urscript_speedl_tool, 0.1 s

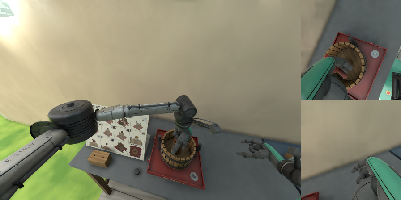R 455 479 267, -52 65 56, 73 -1 69, 47, tips 15 4 124, 15 89 125, 6 43 74, -10 40 66, -21 39 60. L 124 432 236, -35 85 -39, -61 -52 -59, 77, tips 15 -1 125, 24 -92 125, 8 -93 125, -10 -40 66, -21 -39 59. Base. Camera 675, 0 58 81, 100 0 0

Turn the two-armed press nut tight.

speedl(in_tool([0.000, 0.000, 0.000, 0.00, 0.00, 0.00]), a=5) # right
rq_move(128) # right
set_thumb([0.000, 0.000, 0.000]) # right
set_index([0.000, 0.000, 0.000]) # right
set_middle([0.000, 0.000, 0.000]) # right
set_ring([0.000, 0.000, 0.000]) # right
set_little([0.000, 0.000, 0.000]) # right
speedl(in_tool([-0.007, 0.004, 0.006, 0.00, 0.00, 0.00]), a=5) # left
rq_move(54) # left
set_thumb([0.000, 0.000, 0.000]) # left
set_index([0.000, 0.000, 0.000]) # left
set_middle([0.000, 0.000, 0.000]) # left
set_ring([0.000, 0.000, 0.000]) # left
set_little([0.000, 0.000, 0.000]) # left
set_base([0.000, 0.000, 0.00])
